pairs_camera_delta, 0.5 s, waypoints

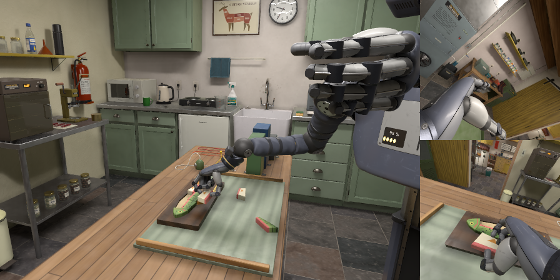R -17 202 1023, -18 98 -10, -92 -13 37, 18, tips 17 23 107, 17 69 108, 7 44 68, -10 41 60, -21 41 54. L 105 -91 299, -99 -3 13, 13 -36 92, 96, tips 15 12 123, 21 -106 124, 4 -106 125, -13 -107 122, -28 -104 102. Base. Camera 1358, 1 -97 -26

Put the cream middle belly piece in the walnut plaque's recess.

R: position x=-74 y=-16 z=+74 rotation rx=+0.1 ry=-3.1 rz=-0.7 grip=-15 thumb thumb_x=-1 thumb_y=+3 thumb_z=-1 index index_x=+1 index_y=-5 index_z=-2 middle middle_x=+0 middle_y=+0 middle_z=-2 ring ring_x=-1 ring_y=+1 ring_z=-1 little little_x=+0 little_y=+0 little_z=+0 | L: position x=+0 y=+0 z=+0 | base forward=+0 left=+0 turn_left=+0.0
